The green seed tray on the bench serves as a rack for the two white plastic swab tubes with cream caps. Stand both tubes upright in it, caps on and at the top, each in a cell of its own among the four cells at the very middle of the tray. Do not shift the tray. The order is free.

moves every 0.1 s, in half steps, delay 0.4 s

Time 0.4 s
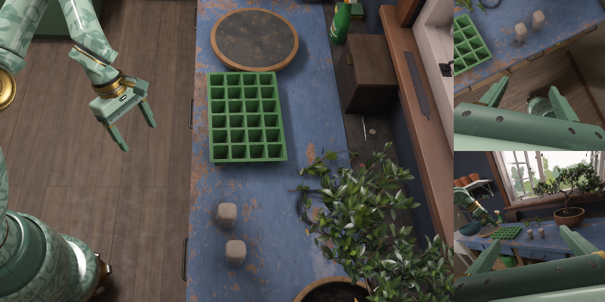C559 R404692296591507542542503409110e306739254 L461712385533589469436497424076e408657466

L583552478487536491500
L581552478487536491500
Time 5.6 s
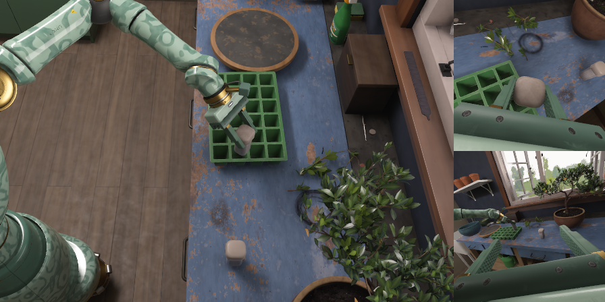C559 R404692296591507542542503409110e306739254 L525743408558573463446500416048e432678458

L516498586500460500500
L515500592502462500500
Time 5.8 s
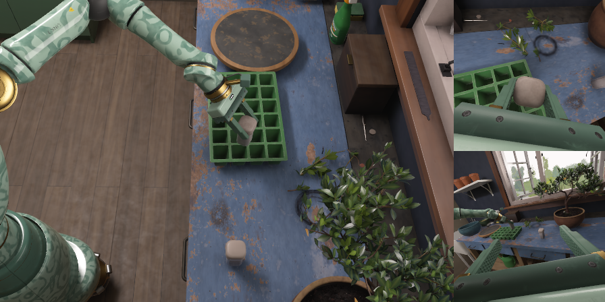C559 R404692296591507542542503409110e306739254 L527743416562573471458500409048e431676458

L515502592502464500500
L514512584500470500500
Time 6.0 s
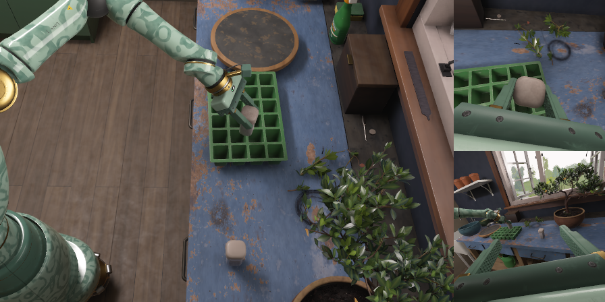C559 R404692296591507542542503409110e306739254 L528743424566573480471500404048e430674459

L512520567500476500500
L508524545500486500500
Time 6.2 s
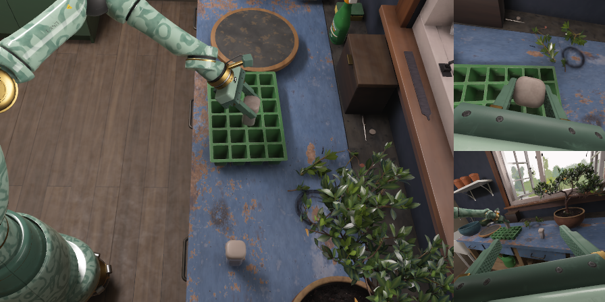C559 R404691296591507542542503409110e306739254 L530743434568573490485500401048e429673459

L504522522502494500500
L501514508
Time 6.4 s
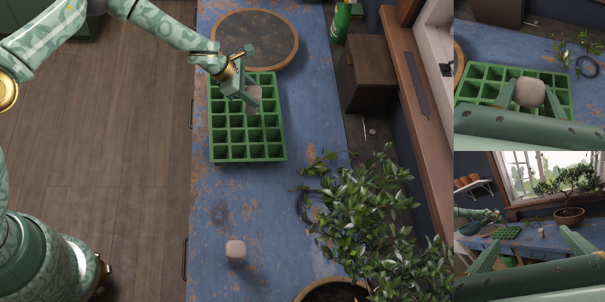C559 R404691296591507542542503409110e306739254 L532743444568573498498500400048e429673459

hold
hold
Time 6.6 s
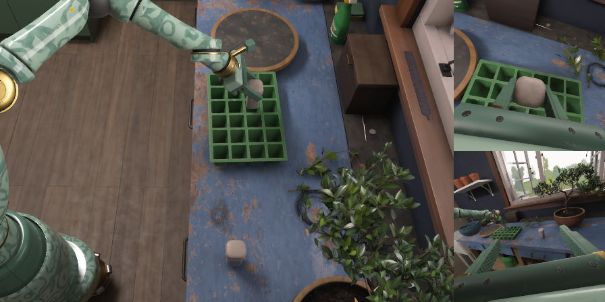C559 R404691296591507542542503409110e306739254 L533746450568573503505500400048e430674458

hold
hold
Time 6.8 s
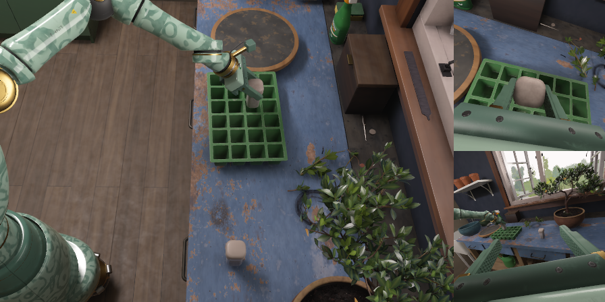C559 R404691296591507542542503409110e306739254 L534748452568573505506500400048e431675458

hold
L498498500
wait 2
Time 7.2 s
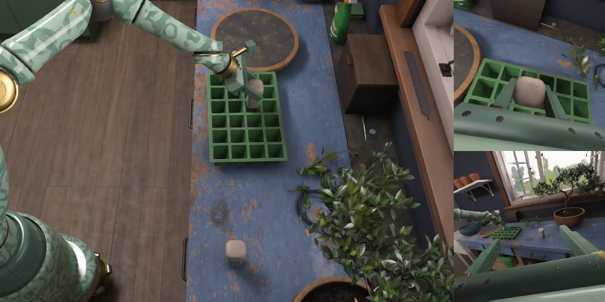C559 R404691296591507542542503409110e306739254 L534749452568573505506501400048e431676458

hold
L500500498
L502504496
L504508496498502500500
L504510498
L500510500
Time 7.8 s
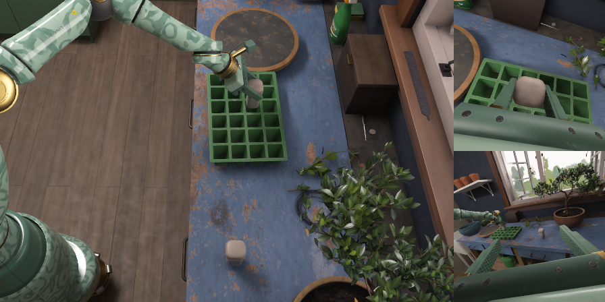C559 R404691296591507542542503409110e306739254 L534749452568573505506501400048e431676458

L498510500
L500510500
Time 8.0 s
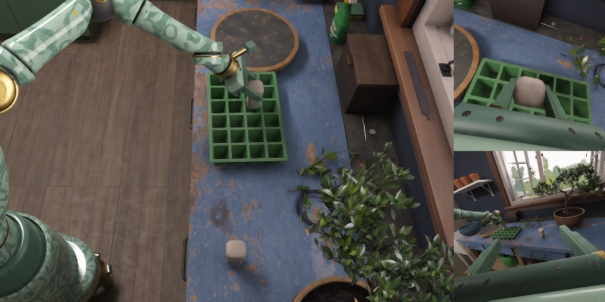C559 R404691296591507542542503409110e306739254 L534749451568573505506500400048e432676457

L500510500
L500510500
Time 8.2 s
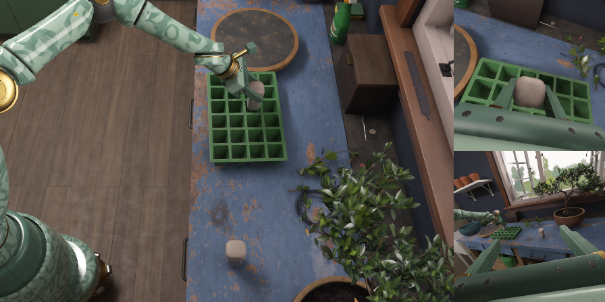C559 R404691296591507542542503409110e306739254 L534751451568573504506500400048e432677457

L500510500
L500510500
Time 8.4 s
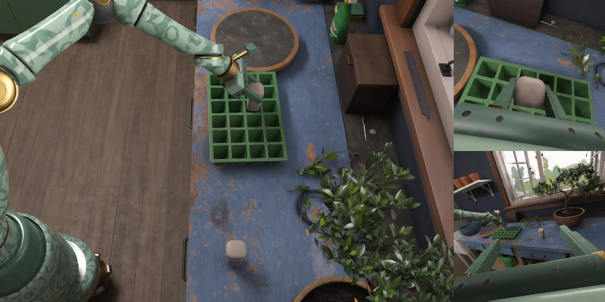C559 R404691296591507542542503409110e306739254 L534752451568573504505500400048e432677457

L498510500
L498510500
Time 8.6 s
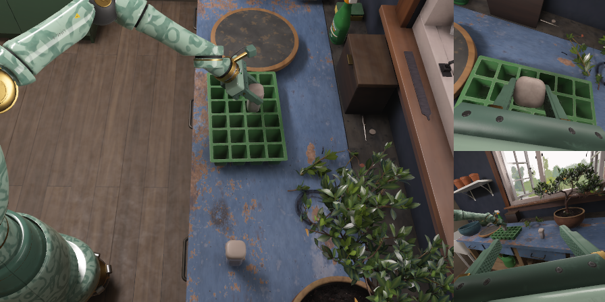C559 R404691296591507542542503409110e306739254 L534753451568573503505500400048e433678457

L500510500
L500510502
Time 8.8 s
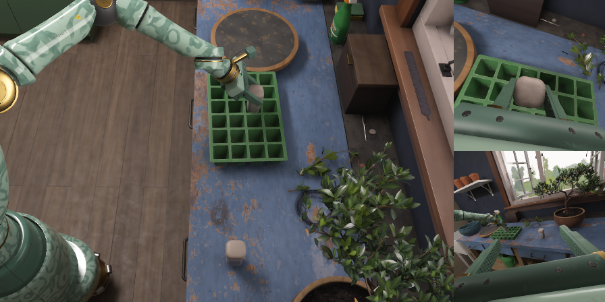C559 R404691296591507542542503409110e306739254 L534754451568573504505500400048e433679456

L500510502502500498500
L500508500
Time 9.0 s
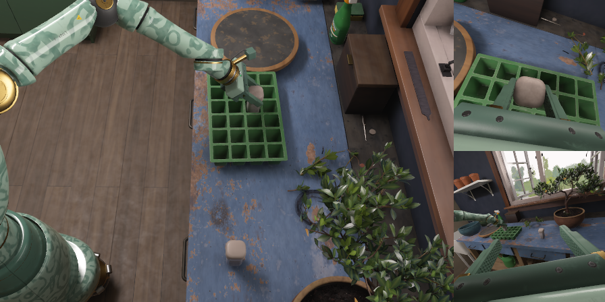C559 R404691296591507542542503409110e306739254 L534755451568573503505500400048e433679456

L498508498500500500500
L498510500
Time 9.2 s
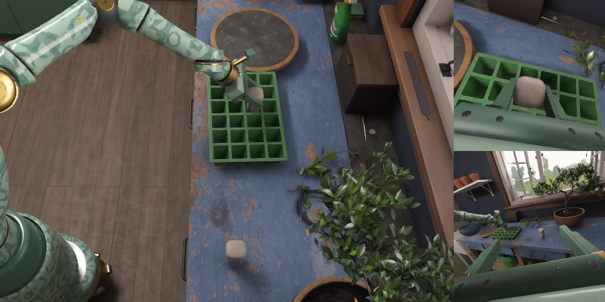C559 R404691296591507542542503409110e306739254 L534757451568573503505500400048e434680456

L500510500
L500510500
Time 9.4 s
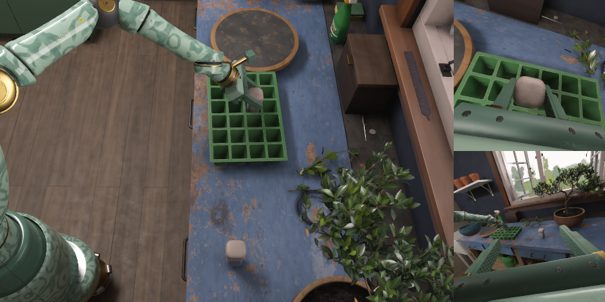C559 R404691296591507542542503409110e306739254 L534758451569573504505501400048e434680456

L500510500
L500510502
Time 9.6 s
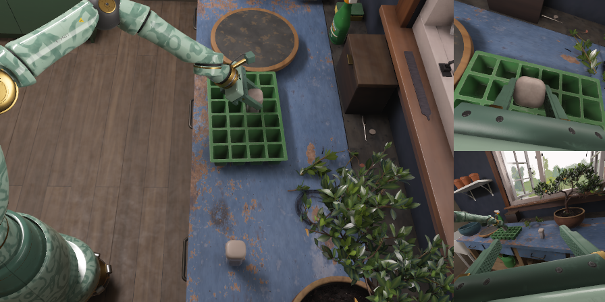C559 R404691296591507542542503409110e306739254 L534759451568573504505500400048e434681456

L500510502
L498510500
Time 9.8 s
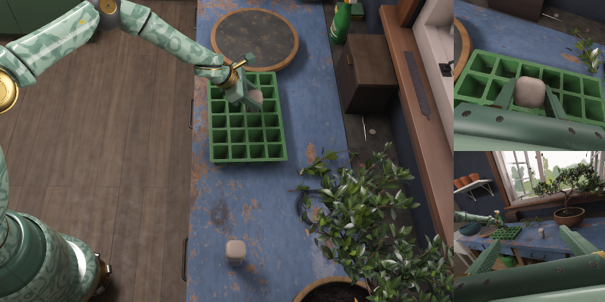C559 R404691296591507542542503409110e306739254 L534760451568573504505500400048e435681455

L498510500
L500508500
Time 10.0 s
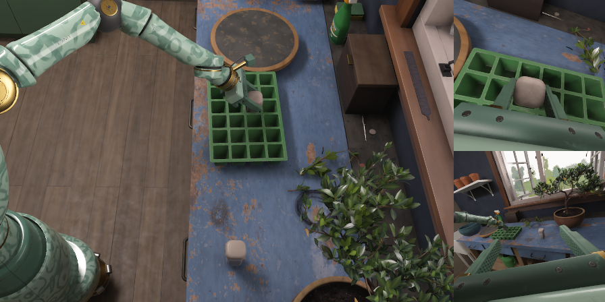C559 R404691296591507542542503409110e306739254 L534761451568573504505500400048e435682455

L500498500
hold
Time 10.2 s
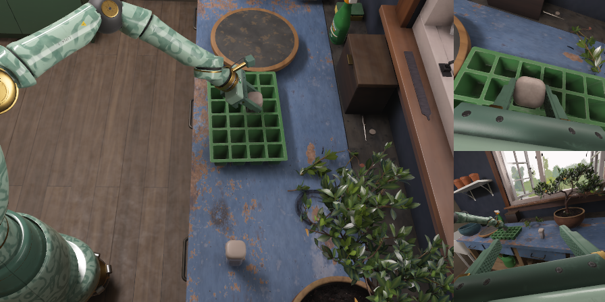C559 R404691296591507542542503409110e306739254 L534763451568573504505500400048e436683455

hold
hold
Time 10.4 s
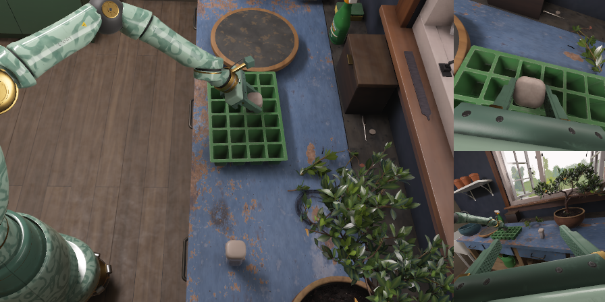C559 R404691296591507542542503409110e306739254 L534763451569573504505500400048e436683455

hold
hold
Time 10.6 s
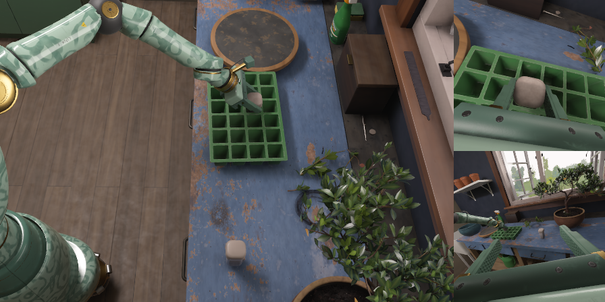C559 R404691296591507542542503409110e306739254 L534763451569573504505500400048e436683455

L500500500500500500528
hold
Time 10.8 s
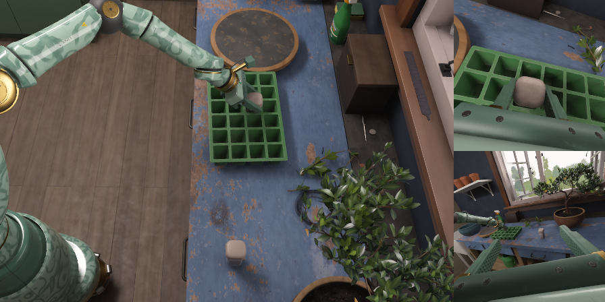C559 R404692296591507542542503409110e306739254 L535763451568573504505500400048e436683455

hold
hold
hold
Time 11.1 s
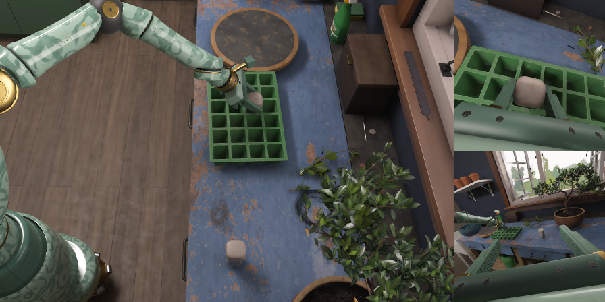C559 R404691296591507542542503409110e306739254 L534763451568573504505500400048e436683455

hold
L494482499
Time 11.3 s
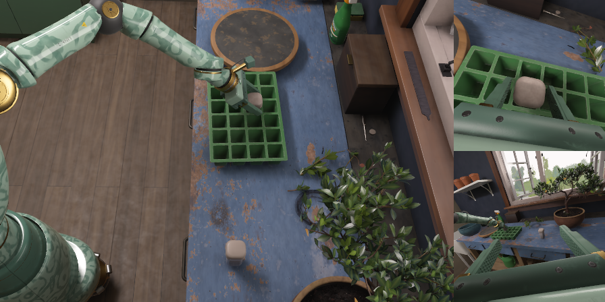C559 R404691296591507542542503409110e306739254 L534763451568573504505500400076e436683455

L486462499
L478438494500504500500
L473424483500512500500
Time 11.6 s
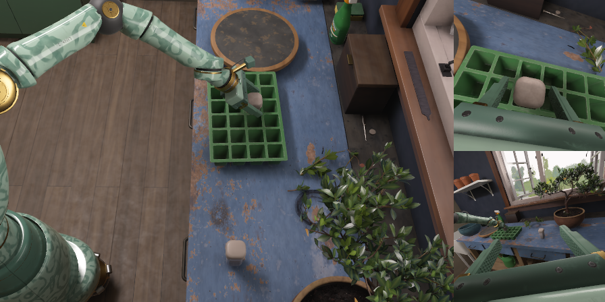C559 R404691296591507542542503409110e306739254 L534763451568573504505500400076e436683454

L475434451500522500500
L480458420500532500500
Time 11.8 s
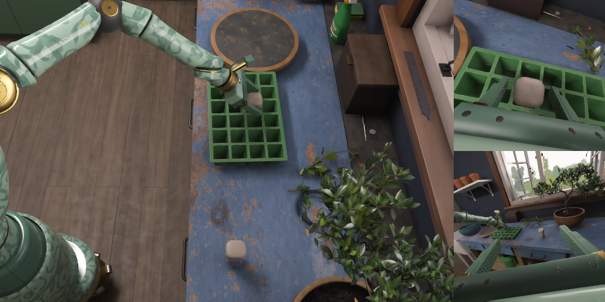C559 R404692296591507542542503409110e306739254 L534761451568573504505500400076e435682455

L485482402498536500500
L490498399498538500500
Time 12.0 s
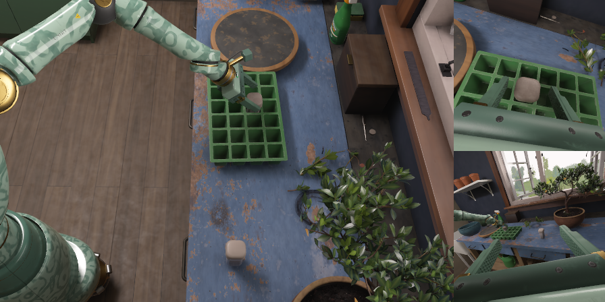C559 R404691296591507542542503409110e306739254 L531754450569573503503500400076e433678457

L491506403500538500500
L491506409500538500500
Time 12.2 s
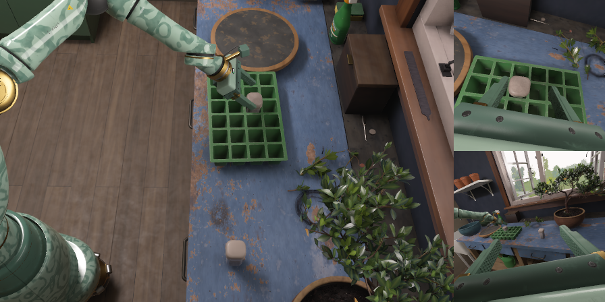C559 R404691296591507542542503409110e306739254 L529747444569573496494501400076e429672459

L489504410498540500500
L490504415498540500500
